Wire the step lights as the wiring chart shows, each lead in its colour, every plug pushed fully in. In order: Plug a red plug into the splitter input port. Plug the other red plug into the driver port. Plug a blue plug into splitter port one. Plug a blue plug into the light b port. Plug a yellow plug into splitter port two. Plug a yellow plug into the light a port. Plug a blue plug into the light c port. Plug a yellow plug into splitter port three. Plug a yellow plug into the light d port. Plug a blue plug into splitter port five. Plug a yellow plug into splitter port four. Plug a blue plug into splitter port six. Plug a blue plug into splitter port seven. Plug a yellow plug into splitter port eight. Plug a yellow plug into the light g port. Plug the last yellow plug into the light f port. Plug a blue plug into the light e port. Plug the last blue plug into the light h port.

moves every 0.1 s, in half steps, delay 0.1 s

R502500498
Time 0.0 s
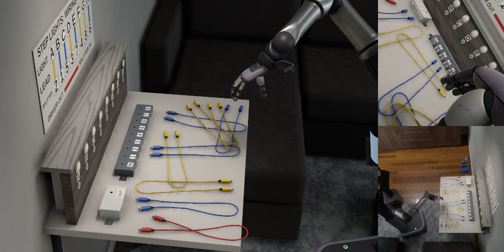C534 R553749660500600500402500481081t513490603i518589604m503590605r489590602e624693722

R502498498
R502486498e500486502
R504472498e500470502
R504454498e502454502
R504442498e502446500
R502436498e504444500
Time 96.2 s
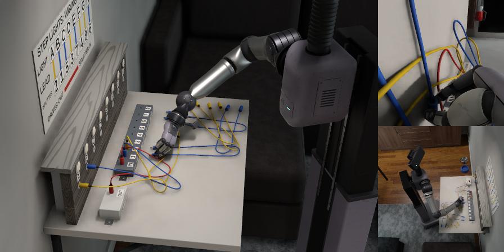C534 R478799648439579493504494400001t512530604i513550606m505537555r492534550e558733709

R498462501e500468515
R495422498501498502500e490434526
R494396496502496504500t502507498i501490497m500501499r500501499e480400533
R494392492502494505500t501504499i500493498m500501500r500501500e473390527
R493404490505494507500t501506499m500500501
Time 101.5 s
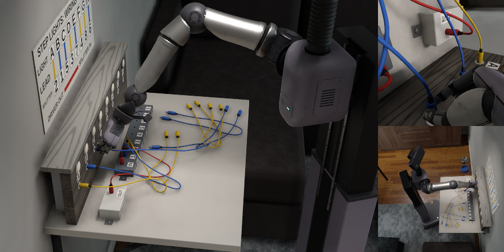C534 R437776623441576527488525404002t512529604i514549606m506537554r492536548e508682659

R498500501t502522491i503479490
R494500501i504478490m500500499r500501500
R490500502t503525489i504475488
R489502500t504528487i504473486
R489502500
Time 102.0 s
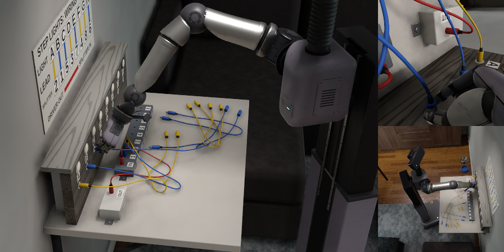C534 R437776623442577527488525404001t512530604i514549606m506538553r492536547e508683659

hold
hold
hold
hold
R490502502
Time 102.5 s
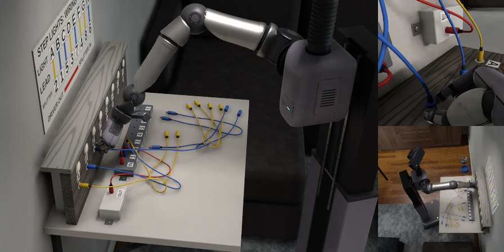C534 R436776623442577527488525404001t512530604i514549606m506537553r492537547e507683659

R486500504
R482500504
R479502503
hold
R482502504
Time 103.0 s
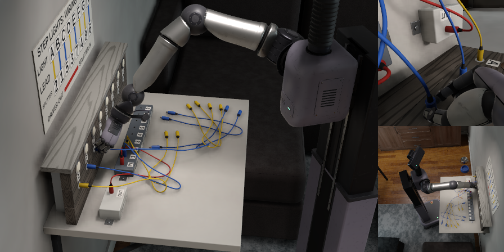C534 R436776623442577527489525404001t513530604i514549606m506537553r492537547e507684659

hold
hold
hold
R484502503
R487502501
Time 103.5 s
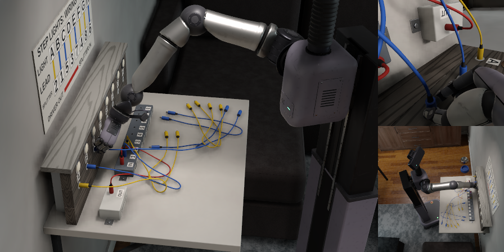C534 R435776623442577527489525404001t513530604i514549606m506537553r492537547e507684659

hold
hold
R492502501t501521491i503479490
R496502502t500507498i501493498
R498502501t500499500i500501500
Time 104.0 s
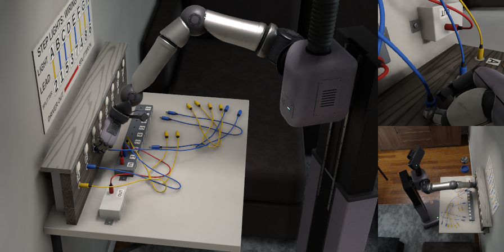C534 R435776623442577527489525404001t514530604i514549606m506537553r492537547e507685659

R502498499t500498500i500502500
R515484494t500497500i500502500
R535466489500502500500t500496500i500503500
R564450496500504500500t499492500i499508499m500499504r500498503
R588444511498510501500i499507499m500499506r500499504
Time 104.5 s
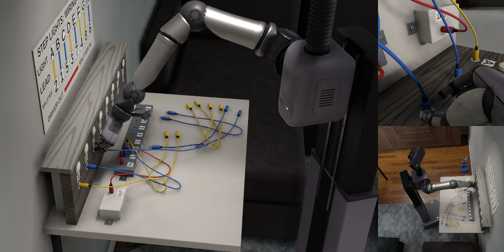C534 R437772622441576527488524404007t514526604i514553606m506537553r492537547e508681659

R603458544496522500500i499504499m500499506r500499504
R608478572492536501500i499501500m500500505r500499504e551426545
R610494591488552503500m500500504r500499504e548444553
R609502598486566504500r500499503e545458552
R603502601485576506500
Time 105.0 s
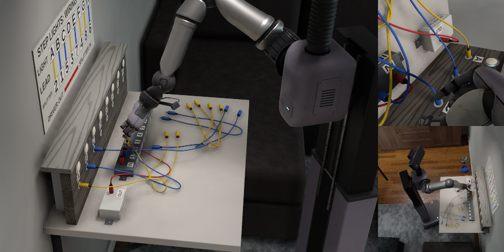C534 R458765635447577535466519408015t513520604i513559605m506536561r492534554e517664665

R600502598486582508500
R596504600488584512500
R593508601489584514500e524502549
R591520602491582515500e513522555
R588536601491580515500
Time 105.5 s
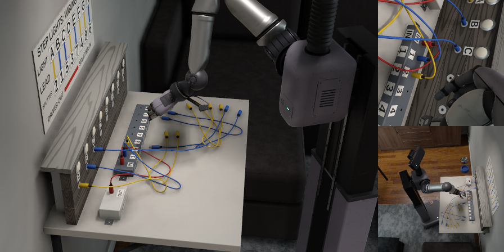C534 R479766657468579552419506442015t513520604i513559605m506536562r492534555e523661675

R580564592495572513500
R567590578497562512500
R548604553500546511500
R531606535501530506500e465610511
R516590517502516504500e475590502
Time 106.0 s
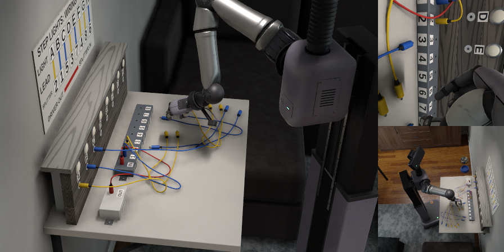C534 R494781674487579560401496484015t513520604i513559605m506536562r492534555e519678685

R510572507
R504544500
hold
hold
hold
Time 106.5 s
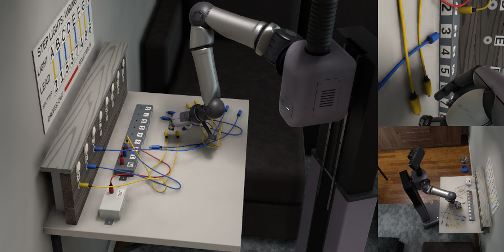C534 R496793676489578561401495488015t513520604i513559605m506536562r492534555e515692684

hold
R502510499
R501520497498500501500
R501528497
R501532497
R501530497
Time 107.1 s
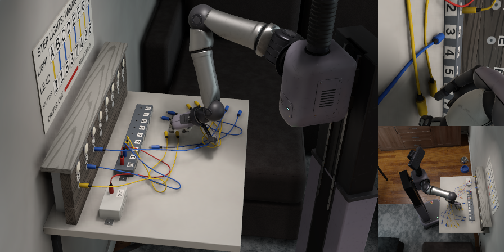C534 R496796676489579560401495488015t513520604i513559605m506536562r492534555e514694683

R501526497
R499518498
R500512500
R500510500
hold
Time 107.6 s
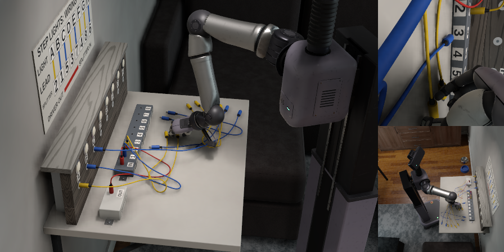C534 R496799675489579560401495488015t510520604i513559605m506536562r492534555e513698682

Rt503500501
Rt503504501i500495500
hold
Rt503506500i500494500
Rt504507500i501494500
Rt504508500i501493500
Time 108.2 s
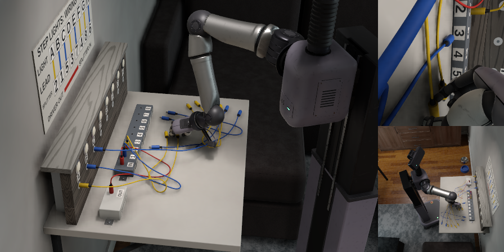C534 R496799675489579560401495488012t509521605i512556606m506536562r492534555e513698682

Rt504507500i501493500
Rt503508499i501492499
Rt503508500i501490499
Ri502490499
Rt503504498i502491497
